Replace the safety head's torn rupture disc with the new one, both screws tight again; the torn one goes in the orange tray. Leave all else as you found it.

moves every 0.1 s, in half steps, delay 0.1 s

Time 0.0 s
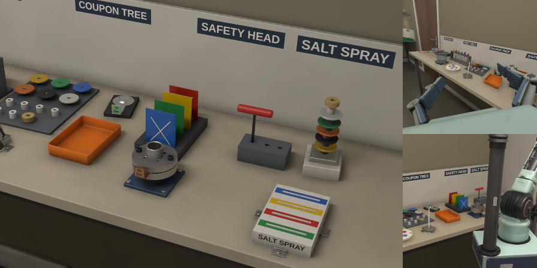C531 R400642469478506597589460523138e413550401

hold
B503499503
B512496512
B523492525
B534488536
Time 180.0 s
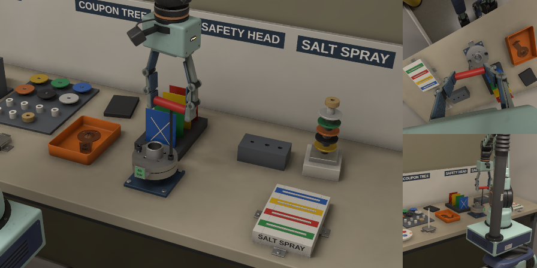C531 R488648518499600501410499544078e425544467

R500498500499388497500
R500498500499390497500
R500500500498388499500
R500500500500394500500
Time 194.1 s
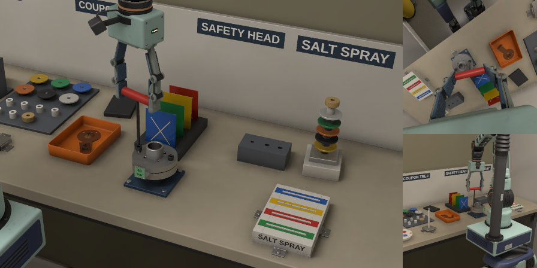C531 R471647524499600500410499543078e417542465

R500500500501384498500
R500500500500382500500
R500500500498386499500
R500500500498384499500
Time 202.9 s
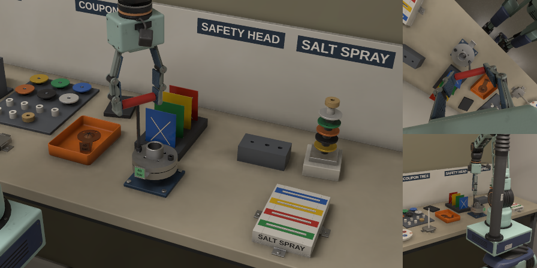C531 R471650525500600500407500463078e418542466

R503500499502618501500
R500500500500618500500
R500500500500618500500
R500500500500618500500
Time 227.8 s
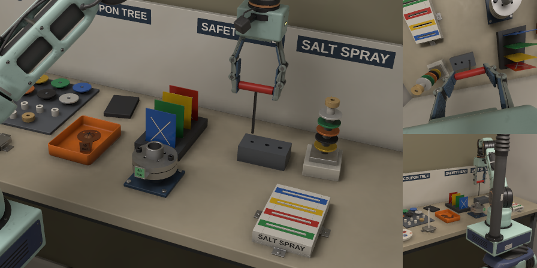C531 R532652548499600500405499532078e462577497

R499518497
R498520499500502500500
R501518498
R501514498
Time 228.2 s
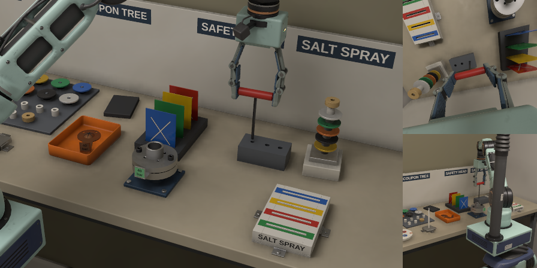C531 R532656548499600499405500533078e462577497

R500512500
R500508500
R500506500
hold
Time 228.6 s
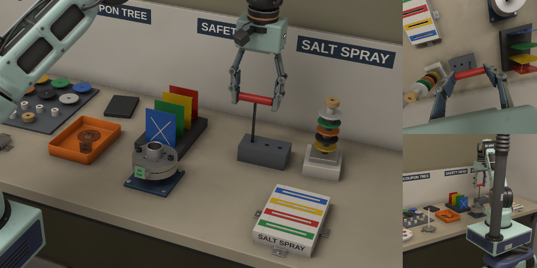C531 R533659548499600499406500533078e462577497

hold
hold
R500502500
R500508500
R500516500
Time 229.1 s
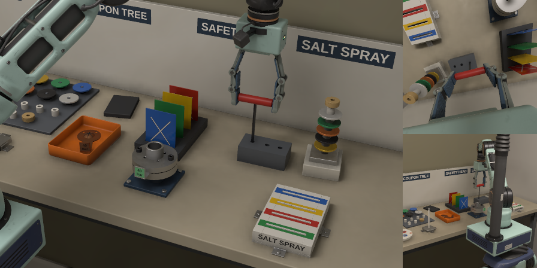C531 R533659548500600499405500533078e462577497

R500520500
R500520500
R500520500
R500516500
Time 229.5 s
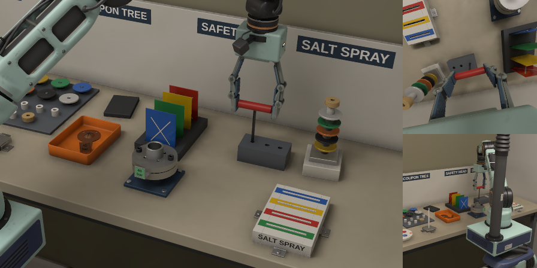C531 R533664548499600499405500533078e463578498

R500512500
R500508500
R500504500
hold
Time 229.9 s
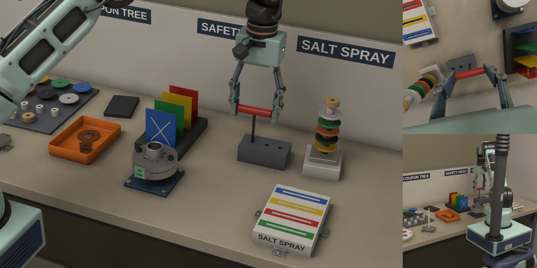C531 R533666548500600499405500533078e463579498

hold
R500502500500500500527
hold
hold
hold
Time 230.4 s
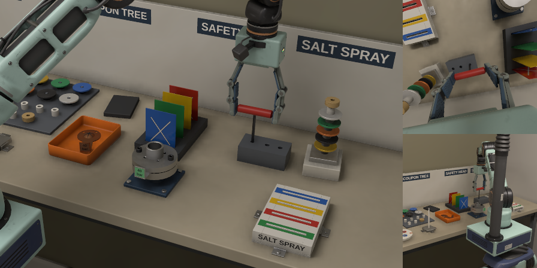C531 R533666548499600499405500533089e463579498

hold
hold
hold
hold
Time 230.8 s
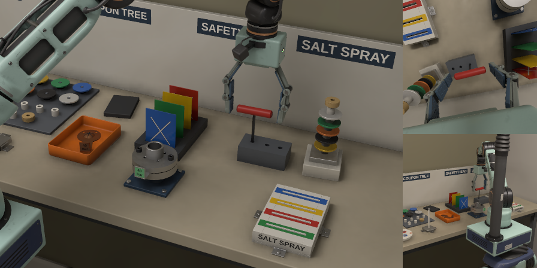C531 R533666548499600499405500533105e463579498

R500496500500500500533
R500490500
R500480500
R500472500
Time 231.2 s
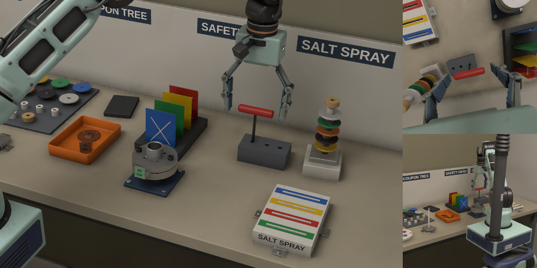C531 R533664548499600499405500533123e463578498

R500466500
R498462499
R497456498502500497500
R493448493507498493500
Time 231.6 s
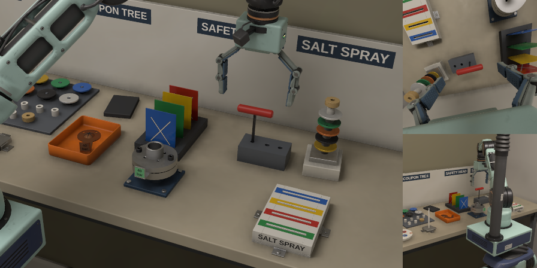C531 R532657548500600500405500533138e462577497

R482434487514498485500
R475426480521498478500
R462428470525498471500
R451442461526500469500
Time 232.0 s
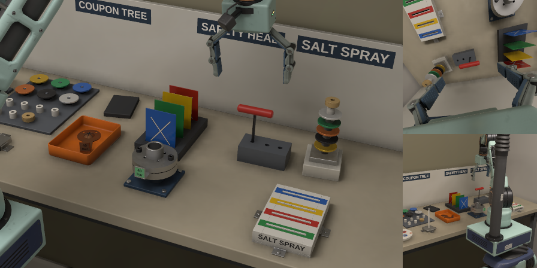C531 R528643544514598512406509532138e451561488

R444462454523502470500
R443482451521502473500
R456496464516502482500
R471500475509502489500
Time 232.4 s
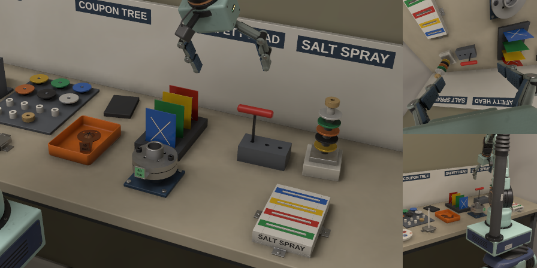C531 R516635534536588530410525536138e424543465

R486502489503500495500
hold
hold
hold
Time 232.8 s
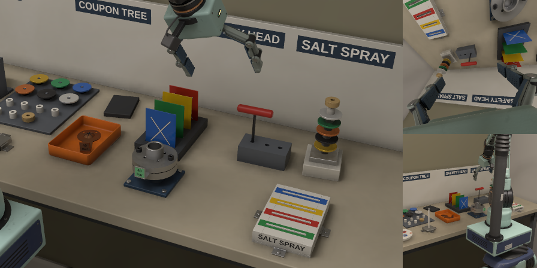C531 R514636533539587531411527537138e421542463

hold
hold
hold
hold
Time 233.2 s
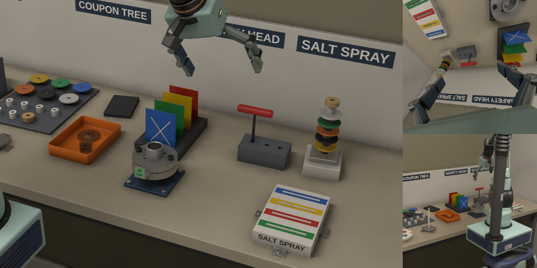C531 R514636533538587531411526537138e421542463

hold
hold
hold
hold
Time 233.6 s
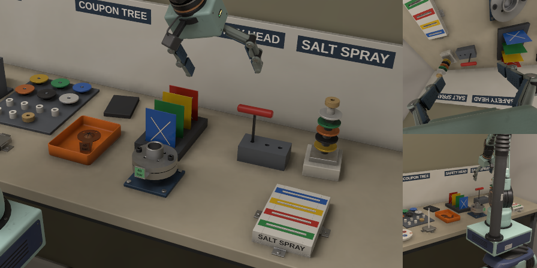C531 R514636533538587531411526537138e421542463

done
